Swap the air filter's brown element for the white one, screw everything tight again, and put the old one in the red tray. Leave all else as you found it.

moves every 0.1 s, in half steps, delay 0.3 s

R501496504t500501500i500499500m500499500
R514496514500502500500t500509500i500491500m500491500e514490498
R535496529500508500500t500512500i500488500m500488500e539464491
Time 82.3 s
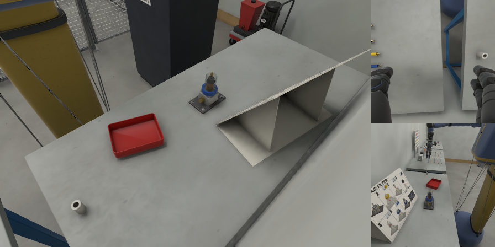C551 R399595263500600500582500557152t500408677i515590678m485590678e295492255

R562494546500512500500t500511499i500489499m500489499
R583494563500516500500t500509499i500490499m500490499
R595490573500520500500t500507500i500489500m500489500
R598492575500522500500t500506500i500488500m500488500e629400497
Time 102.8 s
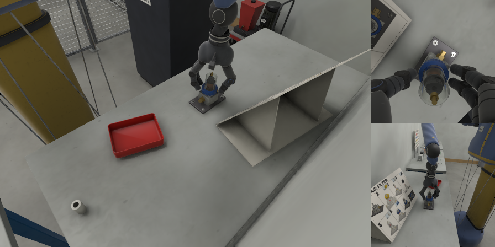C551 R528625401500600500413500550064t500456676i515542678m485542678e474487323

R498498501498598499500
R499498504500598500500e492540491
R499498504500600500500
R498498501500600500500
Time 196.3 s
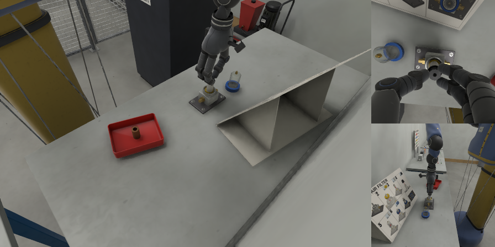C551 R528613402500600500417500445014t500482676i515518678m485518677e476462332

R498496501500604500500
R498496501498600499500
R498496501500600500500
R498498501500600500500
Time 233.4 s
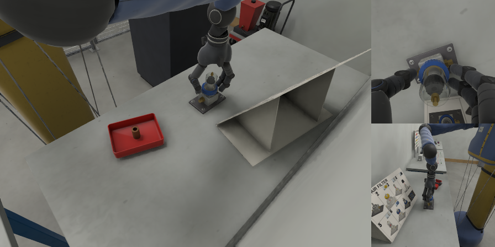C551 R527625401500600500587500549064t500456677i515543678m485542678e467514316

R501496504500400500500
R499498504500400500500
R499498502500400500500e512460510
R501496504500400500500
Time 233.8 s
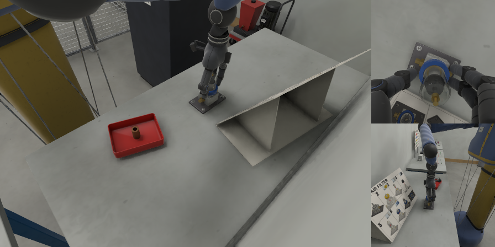C551 R528626400500600500530500595064t500456677i515543678m485542678e469506317

R501496504500402500500
R499498502500400500500
R499498502500400500500e513458518
R501498504500400500500
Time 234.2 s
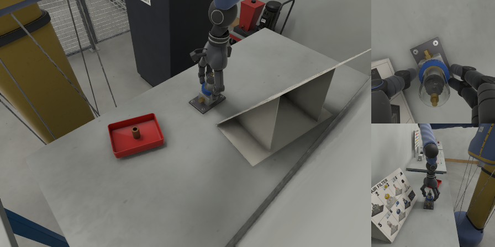C551 R528625401500600500456500590064t500456677i515543678m485542678e472497319

R499498504500400500500
R499498504500400500500
R499496504500400500500e512454522
R499496504500398500500
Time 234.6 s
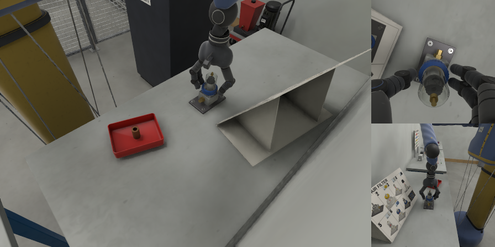C551 R528626401500600499406500535064t500456677i515543678m485542678e474488323

R499496504502396501500
R497498503502394501500e509452528
R498498501500394500500
R499496502500396500500
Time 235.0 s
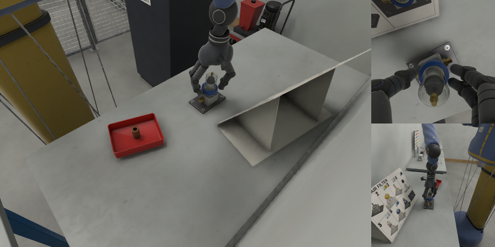C551 R528625401500600499408499461064t500456677i515543678m485542678e477478329

R499498504500396500500
R497498503502396501500e507454540
R498498501502400501500
R498496501500432500500
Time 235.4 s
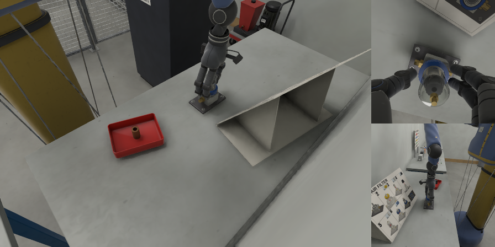C551 R528625401500600499464499407064t500456677i515543678m485542678e479467337

R498498501500472500500
hold
R498498499
hold
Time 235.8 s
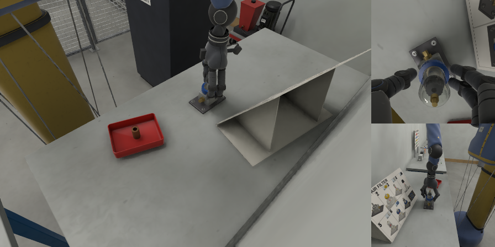C551 R528625402500600499523499403064t500456677i515543678m485542678e480459343

hold
hold
hold
hold
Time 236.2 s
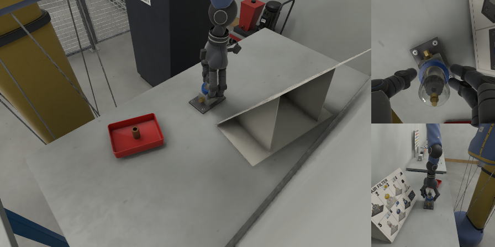C551 R528625401500600500524500403064t500456677i515543678m485542678e480459343

Rt500505500i500495500m500495500e500510494
Re498516485
R498496501500502500500t500505500i500495500m500495500
Rt500505500i500494500m500494500
R499496502500502500500t500505500i500494500m500494500
R499498504500502500500t500501500i500499500m500499500
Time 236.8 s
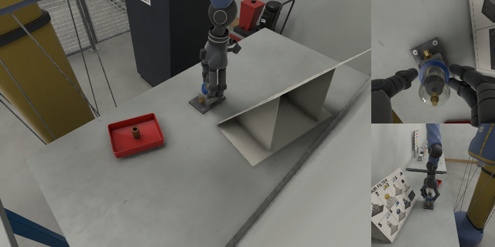C551 R527625401499600500524500403056t500460677i515539678m485538678e479461341

R499498504498504499500t500509498i500494498m500494498
R499498504498510499500t500517495i500487496m500487496
R499498502500546500500t500523493i500482495m500482495
R501498502501584498500
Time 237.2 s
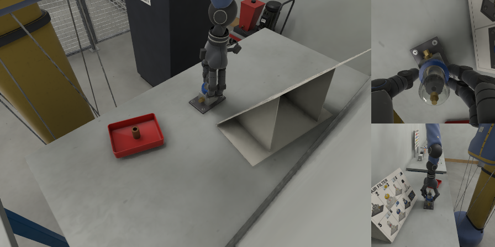C551 R527625401499600500522500402053t500462677i515538679m485537679e479461341

R499496502501602498500i500481496m500482496
R500496500500606500500
R499496502500604500500
R499496502498604499500e493552475
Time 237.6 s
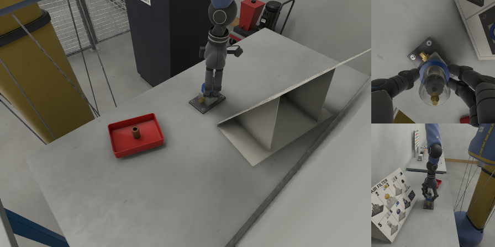C551 R528625402500600500479500402050t500464676i515537678m485535678e478469334

R499498502498604499500
R499496502500604500500
R500496500500604500500e488546476
R498498499500602500500
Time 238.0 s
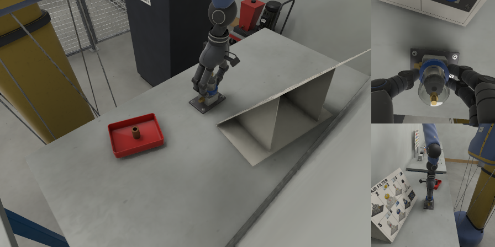C551 R528625401500600500415500447050t500464676i515536678m485535678e476480327

R498496501500600500500
R498496501500600500500
R498498501498600499500e489544487
R498496501498600501500
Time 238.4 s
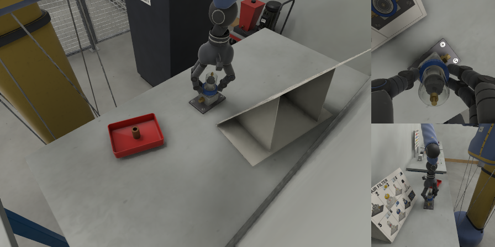C551 R528625401500600500402500521050t500463676i515536678m485535678e473490321

R496496501499600502500
R496496501500600500500e490542491
R496496501500600500500
R495496503500600500500
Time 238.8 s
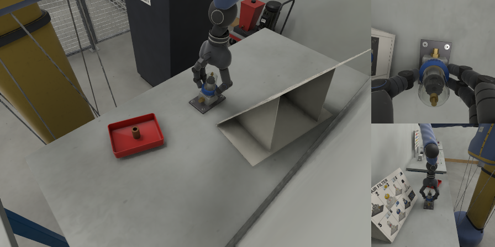C551 R528625401500600500444500583050t500463676i515536678m485535678e471500318

R495496503500598500500e492536498
R495496503500598500500
R496496505500598500500
R496496505499598502500
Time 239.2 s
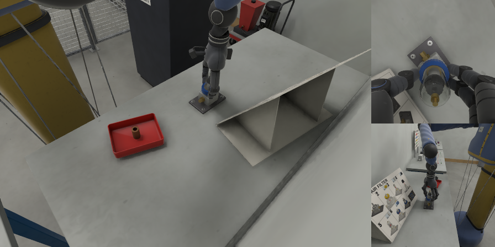C551 R528626400500600500516500599050t500464676i515536678m485535678e469509316

R496496505499596502500e495526503
R496496505500596500500
R496496505498596499500
R499496504500592500500
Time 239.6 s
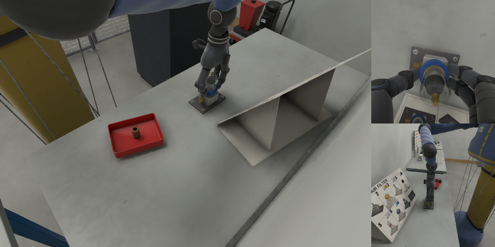C551 R527626400500600500578500562050t500464676i515536678m485535678e467516316

R499496504500566500500
R499496504500528500500
hold
hold
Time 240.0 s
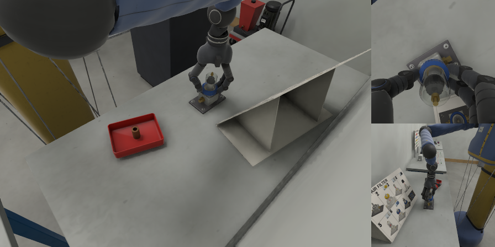C551 R527626401500600500600500498050t500464676i515536678m485535678e465522316

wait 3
R501494504
hold
hold
Rt500515496i500488497m500489497e506484502
Rt500503499i500497499m500497499e510474503
Rt500499500i500501500m500501500e510474503
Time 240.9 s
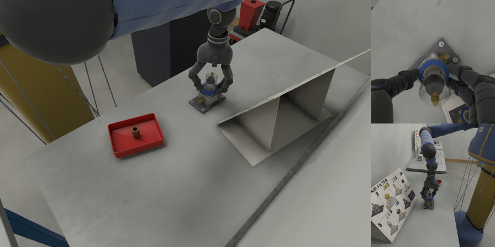C551 R527626401500600500600500493050t500464676i515536678m485535678e465522316

R499494504500498500500t500498500i500503500m500503500
R499496504500496500500t500497500i500504500m500504500
R499498502500490500500t500496500i500505500m500506500e499506502
R499498502500458500500t500495500m500506500
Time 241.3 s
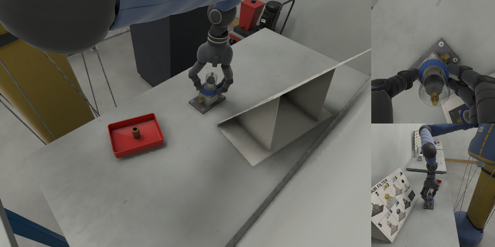C551 R527625401500600500600500493053t500461677i515537678m485536678e467517316

R498498501500422500500t500497500m500504500
R499498502500408500500
R499498502500406500500
R499498502500404500500
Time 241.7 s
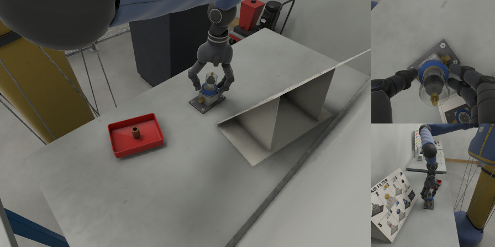C551 R527625401500600500599500516063t500457677i515542678m485542678e467515316

R499496502500400500500e511462505
R499498502500400500500
R501498502500400500500
R501498504500400500500
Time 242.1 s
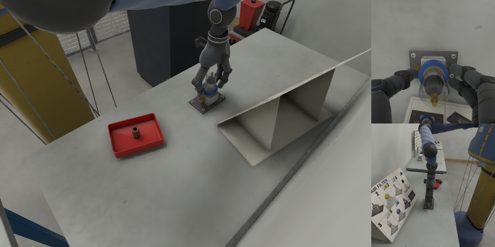C551 R527625401500600500563500578064t500456677i515542678m485543678e469509317

R501496504500400500500e513458512
R499498502500400500500
R499498502500400500500
R499496504500402500500
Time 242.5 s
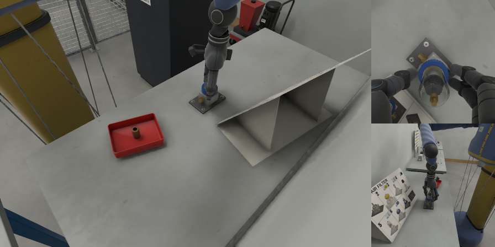C551 R528625401500600500492500600064t500456677i515542678m485543678e471500319

R501496504500400500500e513456520
R499498504500400500500
R499498502500400500500
R499498504500400500500
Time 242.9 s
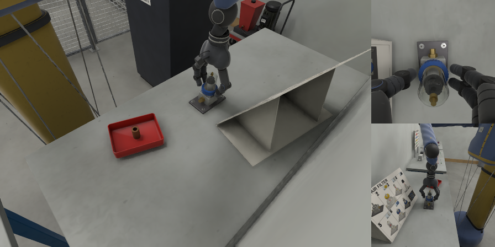C551 R528625401500600500426500568064t500456677i515542678m485543678e474491322

R499496504500400500500e512452524
R499496504502398501500
R499498504502396501500
R497498503500396500500e510454532
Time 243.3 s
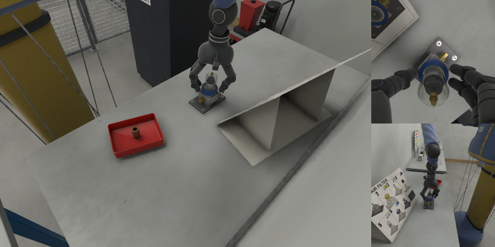C551 R528625401500600499400500498064t500456677i515542678m485543678e476481327

R498496501501396498500
R499496504502394501500
R499498502502396501500e509454542
R497498503500396500500
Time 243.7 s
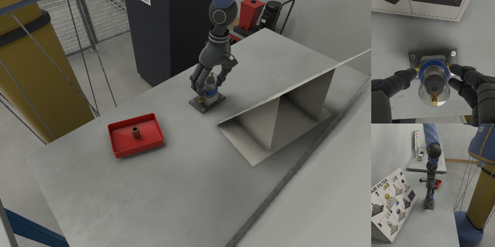C551 R528625402500600499431499428064t500456677i515542678m485543678e478470334

R497498503500398500500
R498498501500432500500
R500496500500472500500
hold
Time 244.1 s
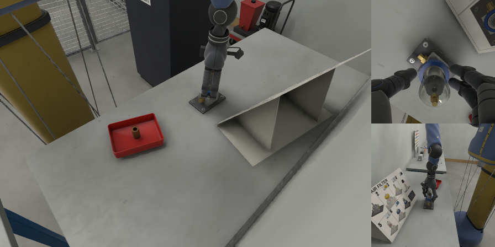C551 R528625402500600499503499400064t500456677i515542678m485543678e480459344

hold
R498498501
hold
hold
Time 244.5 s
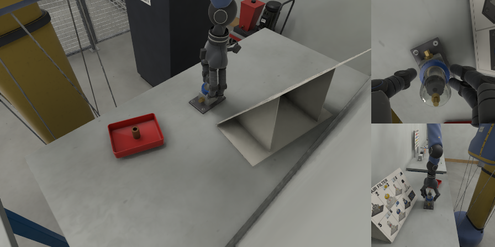C551 R528625402500600499524499403064t500456677i515542678m485543678e480458345

R498498501
R498500501
hold
hold
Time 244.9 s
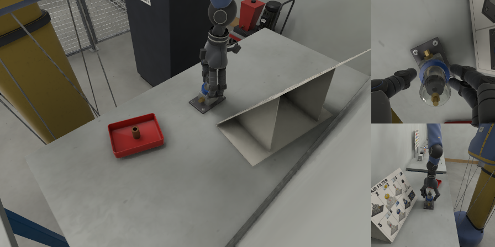C551 R527625402500600499524499403064t500456677i515542678m485543678e480458345

hold
Rt500505500i500495500m500495500e499512489
R499496502500502500500
Rt500505500i500495500m500495500e499516487
R497498503500502500500t500505500i500494500m500495500
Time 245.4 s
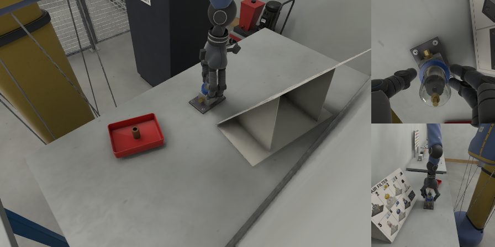C551 R527626402500600499524499403063t500457677i515542678m485542678e480459344

Rt500505500i500494500m500499500
R499498504500502500500t500505500i500499500
Rt500507498i500493498m500494498
R499498502500510500500t500515496i500487497m500487497
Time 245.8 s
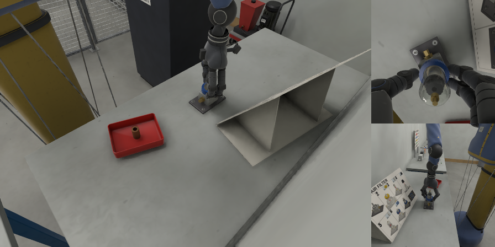C551 R527625401500600500522500403053t500462677i515537679m485538678e480460342

R499498502500546500500t500521494i500480495m500481496
R499498502500584500500t500520494i500481495
R499498502500602500500t500521494i500480495m500482496
R499498502500606500500i500481495e494552465
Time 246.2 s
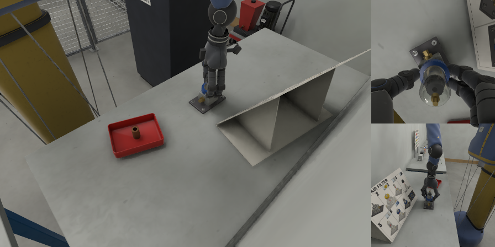C551 R528625402500600500507500400049t500465676i515537678m485537678e479462340

R498498501498604499500
R498498501498604499500
R498498501500606500500
R498498501500606500500
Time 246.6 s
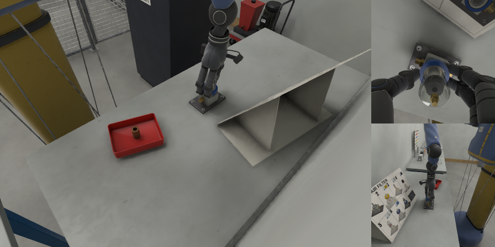C551 R528626402500600500435500424049t500464676i515536678m485536678e478473332

R498498501500604500500e492552477
R498498501498602499500
R497498503498600501500
R495498503499600502500e490548485
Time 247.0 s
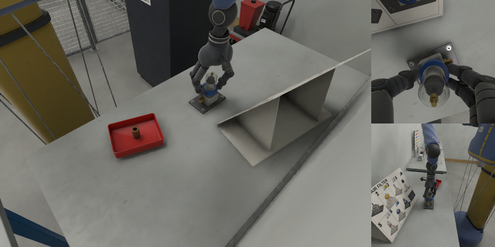C551 R528626401500600500400500493049t500464677i515535678m485535678e475484324

R495498503500600500500
R495498503500598500500
R495498503500600500500e491544489
R497498503499600502500
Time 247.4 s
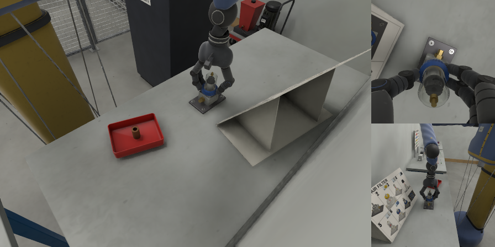C551 R528626401500600500423500564049t500464677i515535678m485535678e473494320

R497498503499600502500
R495498503500600500500
R495498503500600500500e490536493
R497498503500600500500
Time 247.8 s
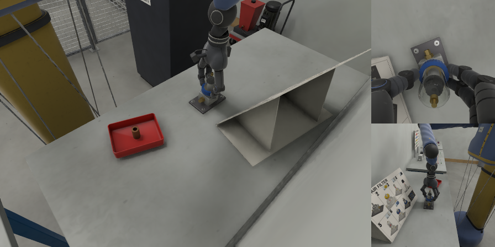C551 R528626401500600500487500599049t500464677i515535678m485535678e470503318

R496498505500600500500
R496496505500600500500
R497498503502598501500
R497498503500596500500e492530500
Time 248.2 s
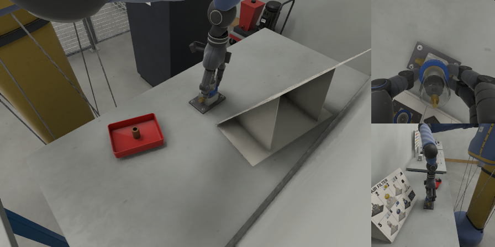C551 R527626401500600499559500581049t500464677i515535678m485535678e468511317

R497496503500594500500
R499496504500592500500
R497498503500562500500
R497496503500526500500
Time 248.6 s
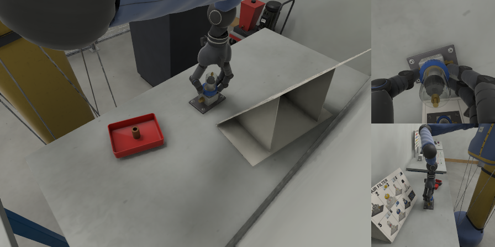C551 R527626401500600500598500520049t500464677i515535678m485535678e466518316

hold
hold
Rt500519495i500485497m500486497e506484502
Rt500508498i500494499m500494499e508474500
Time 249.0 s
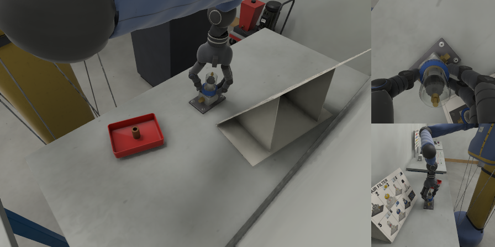C551 R527626401500600500600500492049t500464677i515535678m485535678e465521316

R499496504500496500500t500499500i500501500m500501500e508472500
Rt500498500i500501500m500501500e506482502
R499498502500496500500t500497500i500502500m500502500
R499498502500488500500t500496500i500503500m500503500e498512501
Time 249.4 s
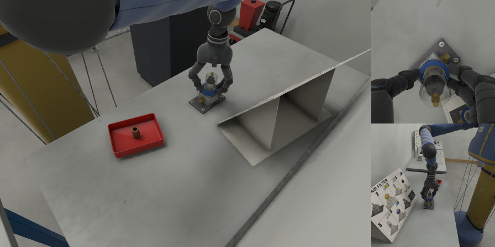C551 R527626401500600500600500493051t500464677i515537678m485537678e466517316

R499498502500458500500t500493500i500506500m500506500
R499498502500424500500t500495500i500504500m500506500
R499498502500406500500m500503500
R499498502500402500500e510466503
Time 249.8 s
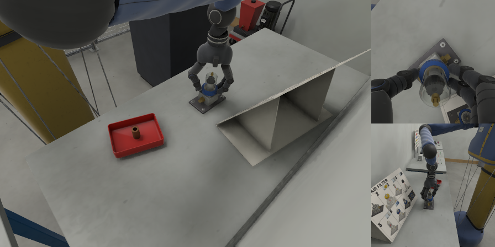C551 R527626401500600500600500508059t500459677i515540678m485540678e466517316

R499498502500402500500m500499500
R501496502500400500500
R499498504500400500500
R501496504501400498500e512458508
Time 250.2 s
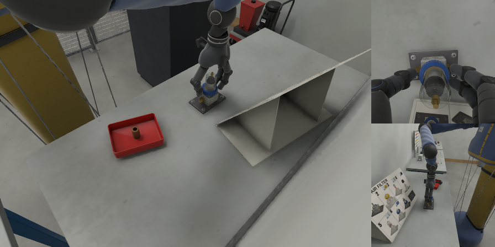C551 R527626401500600500569500572065t500456677i515542678m485543678e469510317

R499498502500400500500
R499496502500400500500
R501498502500400500500
R501498502500402500500e512460516
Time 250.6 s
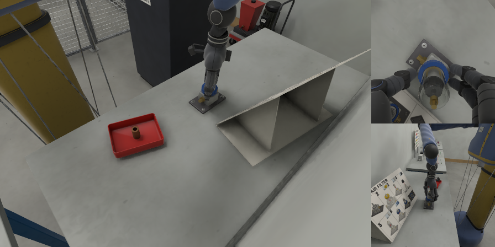C551 R527626401500600500501500600064t500456677i515542678m485543678e471501318

R499498502500400500500
R499496504500400500500
R499498504500402500500
R501498504500400500500
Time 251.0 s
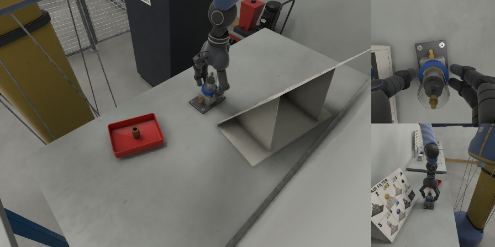C551 R528626401500600499432500573064t500456677i515542678m485543678e473492321

R499496504500398500500e512452524
R499498504500396500500
R499496504500396500500e511450532
R499496504502396501500
